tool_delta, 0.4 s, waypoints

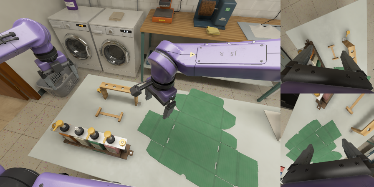R 65 397 258, 0 100 0, -58 0 81, 94. L -340 393 390, 0 100 0, 69 0 72, 94. Base. Camera 650, 0 78 62, 100 0 0

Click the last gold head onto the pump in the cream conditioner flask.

R502502500500500500501 L501497500500500500500 B503500481
